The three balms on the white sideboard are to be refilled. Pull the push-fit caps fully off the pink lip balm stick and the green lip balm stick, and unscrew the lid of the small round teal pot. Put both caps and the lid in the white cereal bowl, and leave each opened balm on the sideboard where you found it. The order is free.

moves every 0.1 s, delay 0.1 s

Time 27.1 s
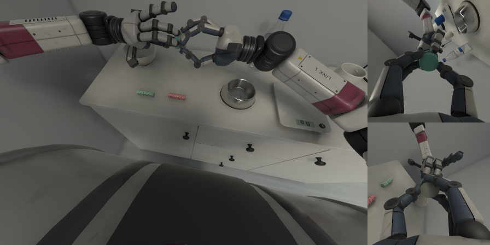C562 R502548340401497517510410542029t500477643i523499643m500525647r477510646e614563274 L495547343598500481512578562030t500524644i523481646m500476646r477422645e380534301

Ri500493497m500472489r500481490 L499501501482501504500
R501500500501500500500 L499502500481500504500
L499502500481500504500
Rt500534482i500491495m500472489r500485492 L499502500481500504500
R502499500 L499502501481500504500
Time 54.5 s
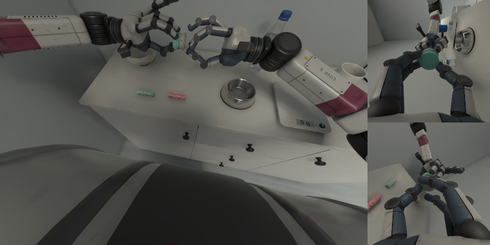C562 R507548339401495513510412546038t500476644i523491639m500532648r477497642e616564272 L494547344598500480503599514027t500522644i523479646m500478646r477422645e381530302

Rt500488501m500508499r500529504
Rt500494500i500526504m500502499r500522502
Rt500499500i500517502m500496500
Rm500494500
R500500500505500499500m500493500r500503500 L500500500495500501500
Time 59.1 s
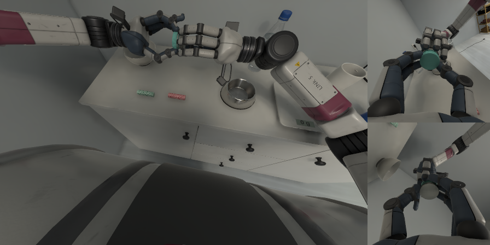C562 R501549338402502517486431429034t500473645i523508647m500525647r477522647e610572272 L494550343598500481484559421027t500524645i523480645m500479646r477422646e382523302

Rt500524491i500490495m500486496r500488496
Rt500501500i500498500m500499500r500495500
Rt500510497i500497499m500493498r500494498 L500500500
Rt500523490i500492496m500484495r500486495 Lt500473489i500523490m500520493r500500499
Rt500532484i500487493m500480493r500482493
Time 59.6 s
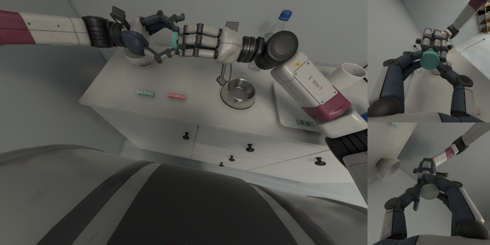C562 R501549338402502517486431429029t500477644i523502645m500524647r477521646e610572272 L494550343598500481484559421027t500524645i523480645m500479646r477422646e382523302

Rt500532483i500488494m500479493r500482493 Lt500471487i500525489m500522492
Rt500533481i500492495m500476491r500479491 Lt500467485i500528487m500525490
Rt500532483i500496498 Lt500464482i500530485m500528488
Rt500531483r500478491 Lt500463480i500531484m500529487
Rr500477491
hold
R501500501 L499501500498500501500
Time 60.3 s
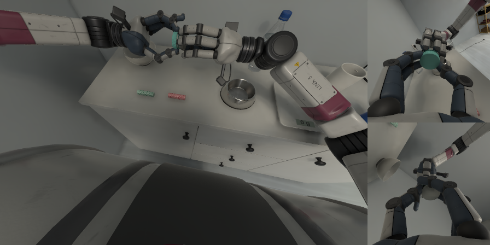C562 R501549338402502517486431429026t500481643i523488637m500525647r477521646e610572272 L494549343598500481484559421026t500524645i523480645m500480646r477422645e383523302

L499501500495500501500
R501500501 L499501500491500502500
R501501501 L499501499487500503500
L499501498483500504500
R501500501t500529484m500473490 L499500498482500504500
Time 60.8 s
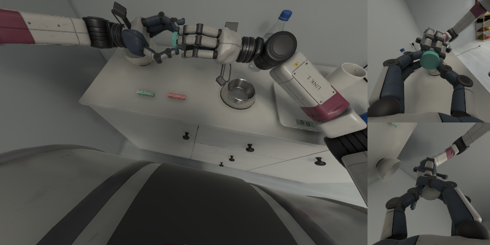C562 R501549339402502517486430430026t500481643i523488637m500525647r477521646e609572272 L494550343598500481483548414027t500524644i523480645m500479646r477422645e383522303

L499500499488500502500
hold
hold
hold
L499499500491500502500
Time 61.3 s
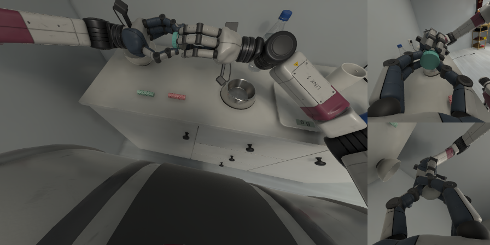C562 R501549339402502517486429431027t500482643i523488637m500527647r477521646e609572273 L494550342598500481482534408027t500524645i523480645m500479647r477422645e383521303

L498500499485500503500
L498500499482500504500
Rt500528485m500470489 L498499499483500504500
L499499500488500502500
Rm500468488r500482493 L499498501494500501500
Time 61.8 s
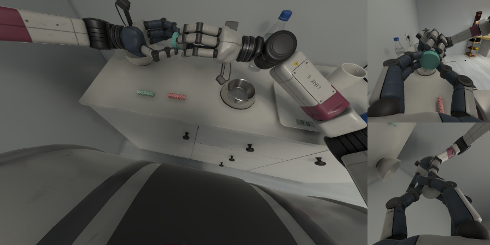C562 R501549339402502518486430430029t500482643i523488637m500528647r477518645e609572273 L494550341598500480480512403027t500524645i523481645m500479647r477422645e383519302

hold
hold
R501502497 L499498502503499499500
R500502496t500522490m500475492r500487495 L499498503507499498500i500530485
R500502496t500508497m500491498r500495498 L499498503506499498500
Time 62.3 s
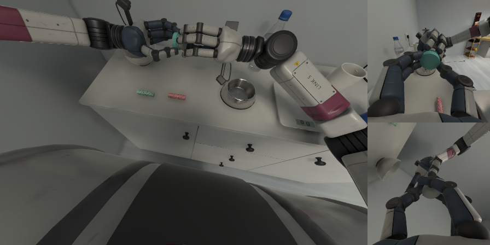C562 R501549339402502518486430430029t500482643i523488637m500528647r477518645e609572273 L494550341598501480480514403027t500524645i523481645m500480647r477422645e384519303

Rt500499500i500501500m500501500r500501500
Rt500499500i500502500m500502500r500502500
Rt500498500i500504501m500503500r500503500
Rt500498500i500505501m500505500r500503500
Rt500487500i500521505m500511499r500512500
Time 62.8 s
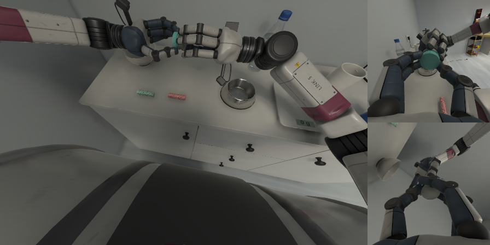C562 R501549338402502518486430430035t500477644i523490638m500531647r477522646e610572272 L494550342598500480480518404026t500524644i523480645m500480646r477422645e383519303

Rt500483501i500536508m500507500r500514500
Rt500487501i500532507m500502499r500513500 L499500500t500465483i500529487m500527488r500501501
Rt500496501i500525504m500496500r500504500 Lt500470487i500525490m500523491r500502501
Rr500499500 Lt500473489i500522491m500521492
Ri500508501r500497500 Li500523491r500501500
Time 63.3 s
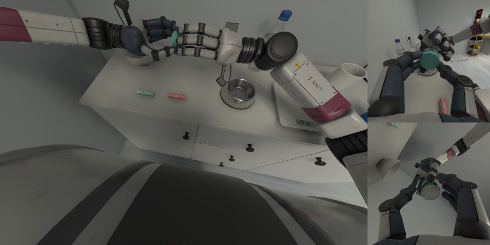C562 R501549338402502517486431429054t500464645i523527646m500536647r477536646e610572272 L494550342598500481481518403027t500524644i523480645m500479647r477423645e383519302

Rm500498500 Lr500499500
hold
hold
R504498501500501500500 L500500500504500499500
R507496502500502501500 L500499501511500498500
R507496501500502501500 L501499502522500496500
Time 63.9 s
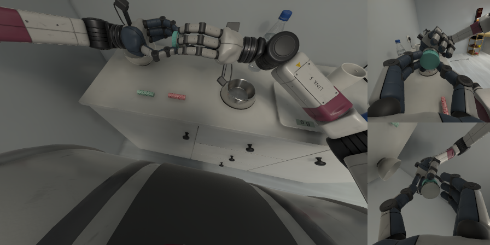C562 R503549338402502519485431429050t500465645i523532647m500533647r477533646e610572272 L494550342598500481481522404027t500524645i523480645m500479647r477423645e383520302

R504497500500501501500 L501498503532500493500
L500498503539500492500t500469486i500526489m500524490
L500498503541500492500t500466483i500528487m500527488
R500500500 L501497502538500492500t500463480i500531485m500530486
L501497501534500493500
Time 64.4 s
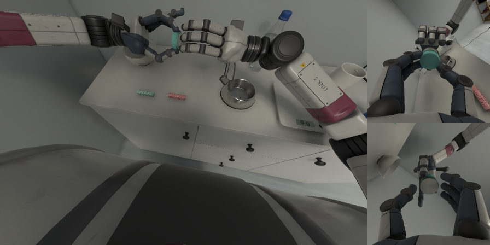C562 R504548339402501520485431430050t500465645i523532647m500533647r477533646e612572271 L494549343598500481488577437027t500524644i523480645m500480647r477423645e382524302

L500497501526500495500
L500498500518500496500
L500499500509500498500
hold
hold
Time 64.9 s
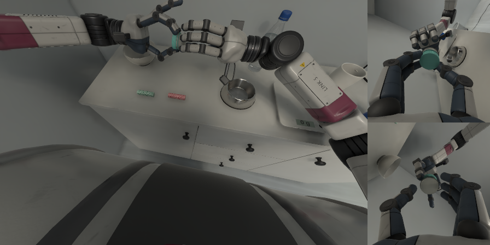C562 R504548339402501520485430430050t500465645i523532647m500533647r477533646e612572271 L494548344598500481494595468026t500523644i523480645m500479647r477423645e381527302

hold
R500500500512501497500 L500501500494500501500
R500500500525501495500 L500501500488500502500
R500499500536500492500e496506499 L500501499482500504500
R500499501545500489500e497503500 L500502499477500505500
R501499501549500489500e501499500 L500502498476500505500
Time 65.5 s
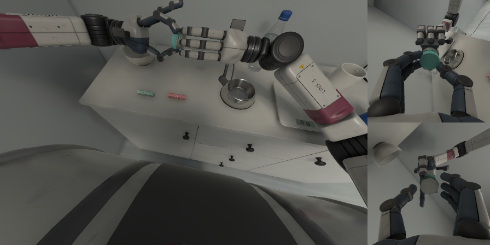C562 R504548339402501521481458411050t500465645i523532647m500533647r477533646e610574270 L494548344598500481491588454026t500523644i523480645m500479647r477423645e382526302

R501500500550500489500e501501499 L500502498476500505500
R500500500550500489500e501501499 L500501499475500505500
R500499500550500489500e501500499 L499501498475500505500
R500499500550500489500e500501499 L499501498476500505500
R500500500548500489500e501500499 L500501498477500505500
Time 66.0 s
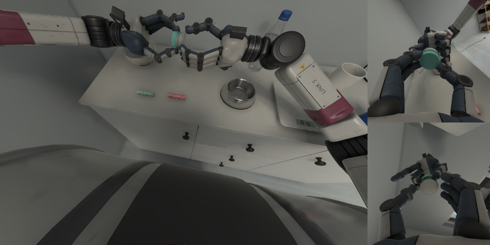C562 R504547339402501522480541411050t500465645i523532647m500533647r477533646e611574270 L494549343598500481485561422026t500523644i523480645m500479647r477423645e382523302

R500500500541500490500 L500501499481500504500
R500500500531501493500e500501499 L500501499486500503500
R500500499517500496500 L500500499492500501500
L500500500497500500500
hold
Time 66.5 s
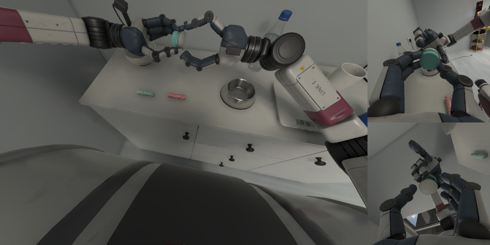C562 R504547339403501523492593463050t500465645i523532647m500533647r477533646e611574270 L494550342598500480481528406026t500523644i523480645m500479647r477423645e383520302

hold
R496499500499501498500
R493498500499502495500
R493498501499501496500
R495499501
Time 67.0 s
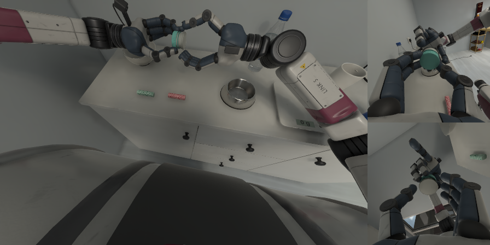C562 R503547339403505525495593463050t500465645i523532647m500533647r477533646e611571271 L494550342598500480481528406026t500523644i523480645m500479647r477423645e383520302

hold
hold
hold
Rt500505500i500495500m500495500r500495500
hold
Rt500505500i500495500m500494500
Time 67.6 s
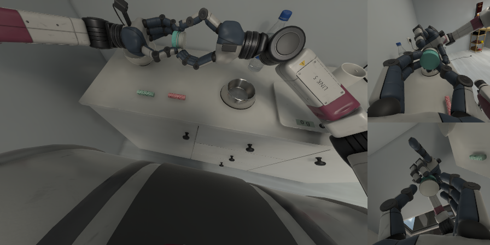C562 R502547339403506524496593463047t500467645i523531647m500531647r477531646e611570272 L494550342598500480481528406026t500523644i523480645m500479647r477423645e383520302

Rt500505500i500495500m500494500r500495500
Rt500505500i500495500m500494500
Rt500505500i500495500m500494500r500495500
Rt500505500i500495500m500499500r500496501
R500500500t500501500i500495500r500496500
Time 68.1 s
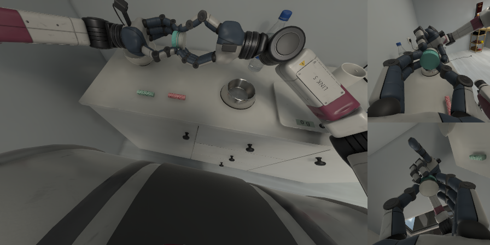C562 R502547339403506524496593463034t500473645i523523647m500525647r477525646e611570272 L494550342598500481481528406026t500523644i523480645m500479647r477423645e383520302

Ri500495500m500500499r500495500
Ri500495500r500494500
Ri500495500r500495500
Ri500495500r500495500
Ri500495500r500495500
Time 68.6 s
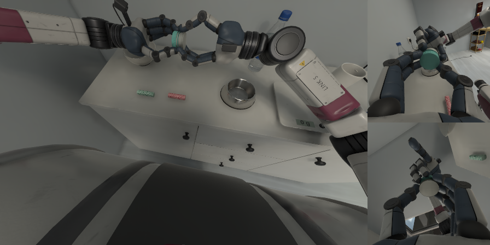C562 R502547339403506524496593463035t500473645i523516647m500526647r477518647e611570272 L494550342598500481481528406026t500523644i523480645m500479647r477423645e383520302

Ri500495500r500495500
Ri500495500r500495500
Ri500494500r500495500
Ri500494500r500495500 Lt500464481i500531486m500530485
Ri500494500r500494500
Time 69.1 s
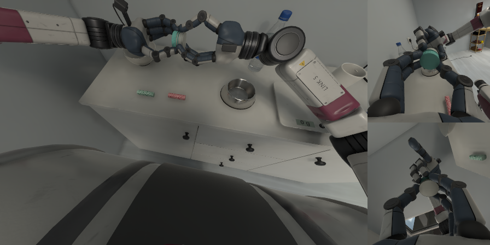C562 R502547339403506524496593463035t500473645i523510647m500526647r477512647e611570272 L494550342598500481481528406026t500523644i523480645m500479647r477423645e383520302

Rt500516495i500493496m500492498r500493497
Rt500530487i500486492m500485496r500486493
Rt500540478i500481489m500479493r500481489
Rt500535481i500482490m500480493r500483491
Rt500535481i500480489m500477492r500487493
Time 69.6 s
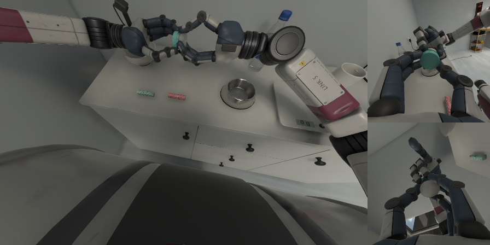C562 R501547339403506524496593463029t500478644i523507646m500525646r477505644e611570272 L494550342598500480481528406026t500523644i523480646m500480646r477423645e383520302

Rt500535481i500479489m500475491
hold
Rr500488494
hold
Lt500480493i500516494m500516494
Lt500501500i500501500m500501500
Lt500502500i500499500m500499500
L500499500t500502500i500497500m500498500
Rt500530485i500481490m500477492r500491496 L500500500m500498500
Rt500525489i500484492m500480494r500494498
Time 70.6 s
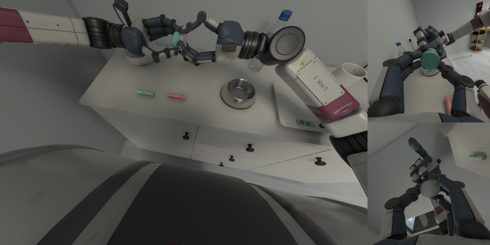C562 R501547339403506524496593463029t500478643i523507646m500525646r477505644e611570272 L494550342598500480481528406031t500527645i523478646m500478647r477423645e383520302

Rr500495498
Rr500494498
Lt500500499
hold
hold
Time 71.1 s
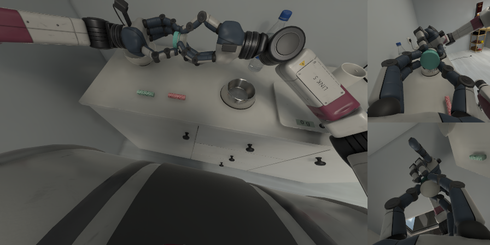C562 R502547339403506524496593463029t500478643i523507646m500526646r477506645e611570272 L494550342598500481481528406033t500527645i523476646m500476647r477423645e383520302

L500499499495500501500i500499500m500499500
L500498499491500502500t500501500
L501498499
L501499498498500500500
L500499499499500500500
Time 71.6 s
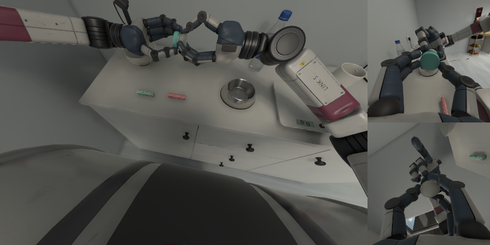C562 R502547339403506524496593463029t500478643i523507646m500526646r477506645e611570272 L494549342598500481481520404035t500529644i523476646m500476647r477423645e383519302

hold
L500500500
Lt500502501i500503501m500505500r500475484
Li500504501
Li500505500m500501500
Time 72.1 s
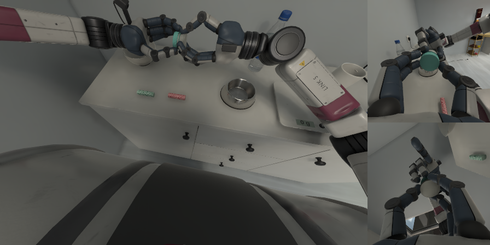C562 R502547339403506524496593463029t500478643i523507646m500526646r477506645e611570272 L494549341598500481481519404036t500529644i523476646m500476647r477417643e383519302

Li500506499
Rt500524490i500483492m500479493 Li500506499
Lt500499500i500501500m500502500
Lt500484496i500511496m500514496r500501501
Rt500528487i500481490m500477492r500492497 Lt500470488i500523490m500525490r500504503
Rt500526488i500482490m500478492r500493497 Lt500462481i500530485m500532485r500507506
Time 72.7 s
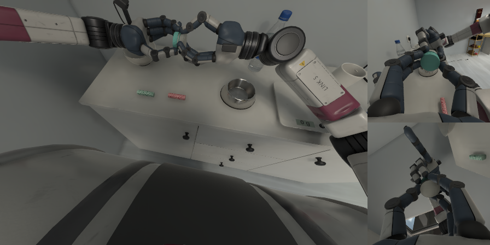C562 R502547339403506524496593463030t500478644i523507647m500526646r477506645e611570272 L494549341598500481481519404033t500529645i523481647m500478647r477398630e383519302

Rt500530486i500480489m500476491r500491496 Lr500506505
Rt500533483i500479488m500474490r500489495 Lt500464482i500530486m500533485r500506505
Rt500535482i500478488r500488495 Lt500464482r500506505
Rm500473490 Lr500506504
hold
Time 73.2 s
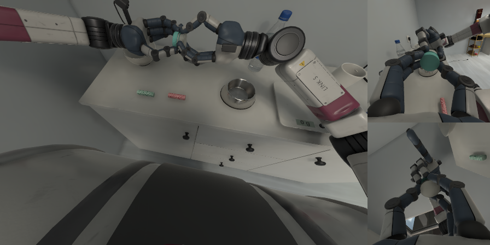C562 R501547339403506525496593463029t500478644i523507646m500525646r477505645e611570272 L494549341598500481481519404029t500526644i523482646m500479646r477407637e383519302

Lr500504502
L500500500499500500500r500505503
L500500499493501502500r500505503
L499500499487501504500r500505503
L499500499483501504500t500466484i500528488m500531486r500504502
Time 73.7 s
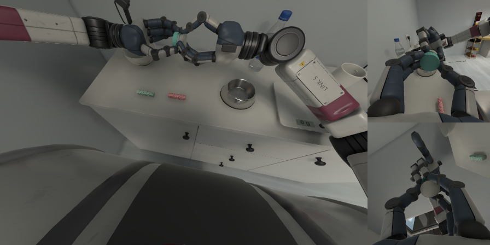C562 R501547339403506524496593463029t500479643i523507646m500526646r477505645e611570272 L494549341598500480480511403029t500526644i523483646m500479646r477415642e383519302

L499500499482501504500t500466483i500528487
Rt500534482m500473489r500492496 L499500499481501504500t500464482i500529486m500533485r500502501
L500499498482501504500r500502501
Ri500476487r500495497 L500500498488501503500
hold
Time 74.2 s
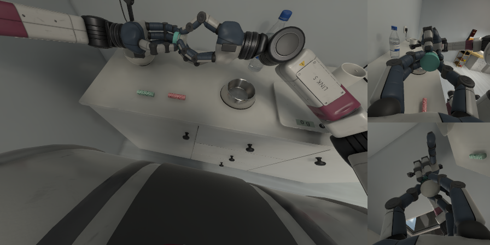C562 R501547339403506525496592460029t500479643i523508646m500526646r477501644e611570272 L494549341598501480480481404030t500526644i523484646m500478646r477419644e384516303

Rm500472488r500497498
hold
L499499499496501500500
L499500499490501502500
Ri500475486r500498499 L498500499484501503500
Ri500476487 L498500498482501503500
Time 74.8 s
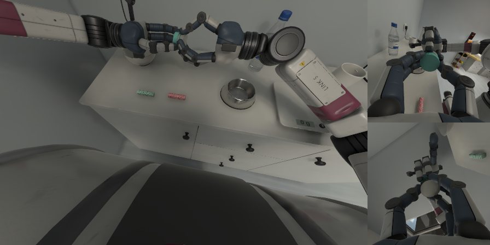C562 R501547339403506525496591460029t500479643i523509647m500526646r477501644e611570272 L494549341598501480481476405030t500526644i523484646m500478646r477420644e385515303

Rr500500499 L498499498482502503500
Rm500471488r500502501 L499500498487502503500i500529485m500533485r500501500
hold
Rt500533483i500472486r500503502 Lr500501500
Lr500502500
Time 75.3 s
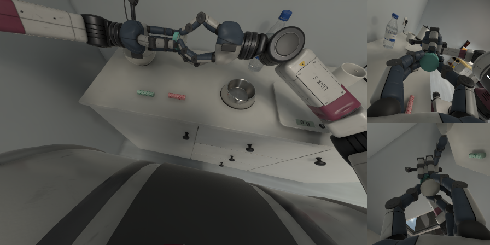C562 R501547339403507524496591460029t500479643i523513647m500526647r477500643e611570272 L494549341598502479482457412030t500525644i523483647m500477647r477421645e386513303

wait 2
Rr500503502
hold
Ri500471485m500471487r500504502
L499500498498501499500
L499500499504501498500
L499500499512500497500
L500500500517500496500
L500500500517500495500t500465483i500530484m500534485
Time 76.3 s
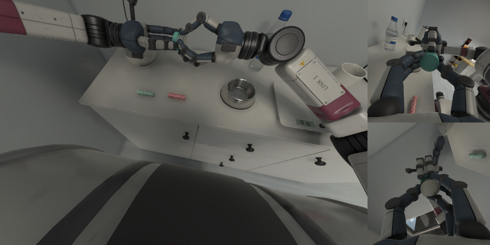C562 R501547339403506524496592460029t500479643i523512647m500526647r477501644e611570272 L494549341598501479481466408030t500525644i523483647m500478646r477423645e385514303

Ri500471484m500470487r500501501 L499500500511500497500
hold
hold
hold
L500500500500500500500
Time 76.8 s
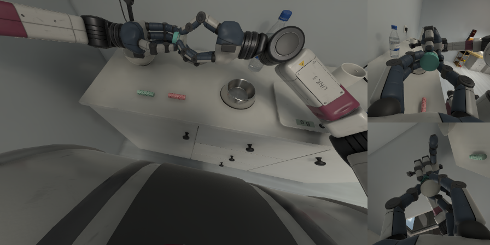C562 R501547339403506524497593463029t500479643i523509646m500526646r477502645e611570273 L494549341598501480480482404030t500525644i523482647m500478646r477423645e384516303

hold
Ri500474486
hold
Ri500473485 L500500500500500500500
hold
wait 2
